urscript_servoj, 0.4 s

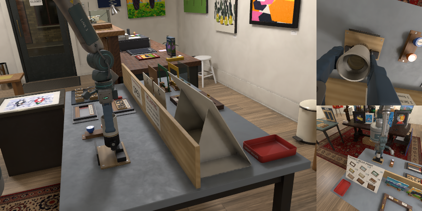R joints -6 54 104 1 22 27, 561 57 125, 0 1 -100, 38 93 1, 64. Torso joints 389. Base. Camera 202 -874 559, 50 79 -36, 83 -55 -7
servoj([-0.1046, 0.9403, 1.8128, 0.0140, 0.3829, 0.4784])
rq_move(73)
set_torso([0.389])
set_base([0.000, 0.000, 0.0000])

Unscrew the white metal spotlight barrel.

servoj([-0.1107, 0.9129, 1.8989, -0.0038, 0.3243, -0.4243])
rq_move(128)
set_base([0.000, 0.000, 0.0002])
